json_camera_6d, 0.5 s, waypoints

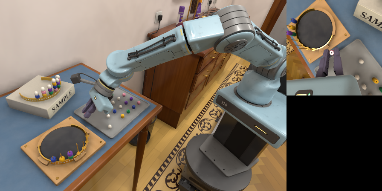R -193 52 620, -63 75 19, -49 -57 66, 12. Camera 1289, 10 -78 -61
{"arm": {"position": [-0.193, 0.052, 0.620], "rotation": [-0.607, -0.322, -0.727, -0.485, -0.575, 0.659], "gripper": 0.012}}

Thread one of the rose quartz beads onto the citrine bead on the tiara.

{"arm": {"position": [-0.207, 0.097, 0.517], "rotation": [-0.596, -0.330, -0.732, -0.486, -0.578, 0.656], "gripper": 0.008}}
